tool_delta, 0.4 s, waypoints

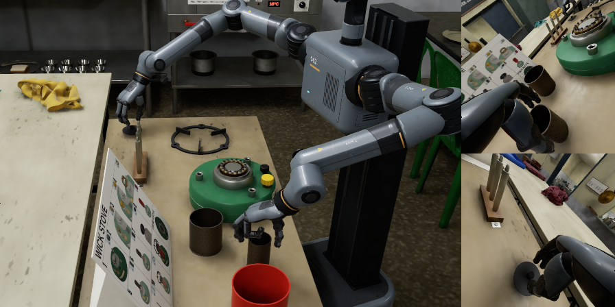R -327 923 1804, 1 100 0, -73 1 -68, 33, tips 17 22 123, 26 72 125, 6 71 124, -13 40 67. L 105 882 1089, -1 100 -1, 96 0 -29, 74, tips 17 -1 124, 28 -92 125, 6 -92 125, -13 -40 67. Camera 976, 2 51 86, 100 -4 0

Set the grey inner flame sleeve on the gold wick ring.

R500500500500500500501t500500500i500500500m500501500r500500499 L500500510500500500485t500492500i500509500m500509500r500500500
